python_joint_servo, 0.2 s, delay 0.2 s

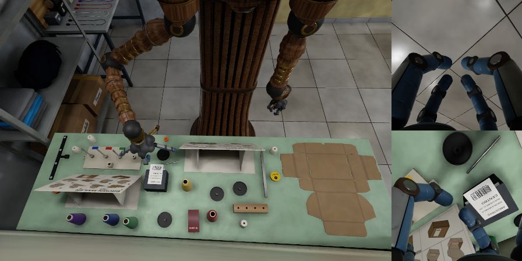R joints 97 60 -110 122 54 -92 23, 447 -444 917, 0 0 -100, 99 13 0, 21, tips 0 -22 163, 146 0 157, 0 19 163, -146 0 157. L joints 91 -1 50 50 1 -50 -51, -178 441 425, 0 0 -100, 0 -100 0, 30, tips 0 24 178, 25 0 179, 0 -25 179, -25 0 179. Torso joints 475. Base. Camera 845 -108 1975, -46 -7 -89, -6 100 -5
right.servo_j([1.694, 1.040, -1.915, 2.137, 0.945, -1.598, 0.401])
right.gripper.move(0.021)
right.move_thumb(0.000, -0.022, 0.163)
right.move_index(0.146, 0.000, 0.157)
right.move_middle(0.000, 0.019, 0.163)
right.move_ring(-0.146, 0.000, 0.157)
left.servo_j([1.594, -0.011, 0.865, 0.878, 0.009, -0.871, -0.895])
left.gripper.move(0.030)
left.move_thumb(0.000, 0.024, 0.178)
left.move_index(0.025, 0.000, 0.179)
left.move_middle(0.000, -0.025, 0.179)
left.move_ring(-0.025, 0.000, 0.179)
torso.move(0.475)
base.move(0.000, 0.000, 0.000)

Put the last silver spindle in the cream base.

right.servo_j([1.676, 1.006, -1.953, 2.140, 0.899, -1.595, 0.441])
right.gripper.move(0.006)
right.move_thumb(0.000, -0.014, 0.158)
right.move_index(0.140, 0.000, 0.163)
right.move_middle(0.000, 0.007, 0.155)
right.move_ring(-0.139, 0.000, 0.164)
left.move_thumb(0.000, 0.025, 0.178)
